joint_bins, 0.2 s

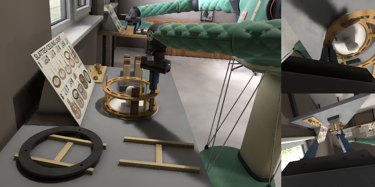R joints 52 81 -63 93 -29 67 90, 702 -524 973, 15 89 -42, -99 17 1, 66. L joints 83 63 -96 121 81 -81 -68, 642 308 885, 0 0 -100, 81 -59 0, 4. Torso joints 667. Camera 791 1214 1259, -10 -91 -41, -99 8 8

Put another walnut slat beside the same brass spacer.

128 128 128 128 128 128 128 154 128 128 128 128 128 128 130 46 128
